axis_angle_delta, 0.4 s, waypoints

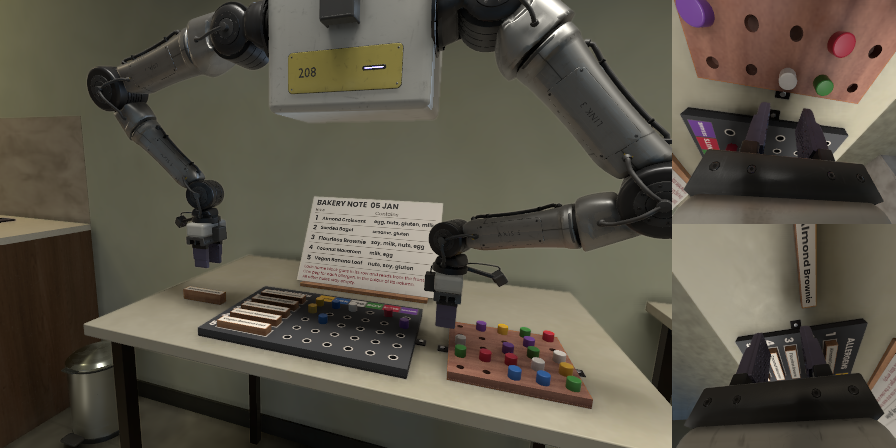R -30 -404 118, 0 0 -100, -100 -4 0, 39. L -55 196 56, 0 0 -100, 100 3 0, 34. Camera 698 223 372, -92 -34 -16, -35 94 2

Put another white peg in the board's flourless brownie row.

right position: 0.0 0.0 0.0; rotation: -1.00 -0.06 -0.05 0.2
left position: -0.3 3.3 -1.7; rotation: 0.91 0.09 0.40 0.3
